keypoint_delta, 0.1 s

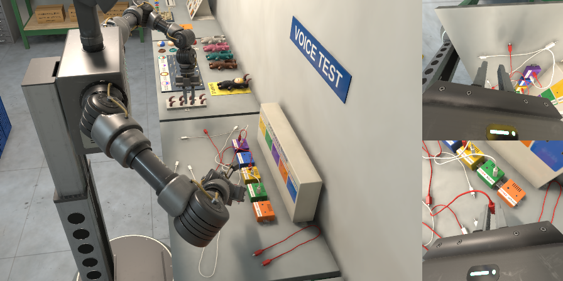R 101 977 956, 42 77 49, 88 -21 -43, 12. L -97 934 1539, 6 94 -34, 99 -10 -9, 24. Base. Camera 1086, 0 60 80, 100 0 0

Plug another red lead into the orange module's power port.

R547538495534436544511445550 L501501500 B500500500
